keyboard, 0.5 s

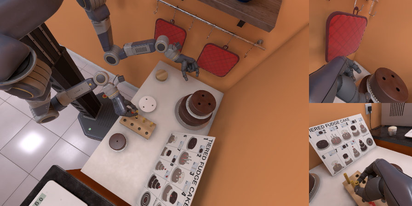R -28 710 249, 72 69 0, 1 -1 -100, 0, tips 15 36 124, 16 58 125, 6 44 66, -10 40 59, -21 39 53. L 272 634 440, 36 56 -75, -90 0 -43, 35, tips 15 -12 125, 15 -82 125, 6 -43 74, -10 -40 66, -21 -39 59. Base. Camera 851, 9 92 39, 99 -10 0

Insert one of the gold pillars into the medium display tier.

R> d92 r61 w9 q8 x1 middle 0 1 -3 ring 0 1 -2 little 0 1 -1 L> x1
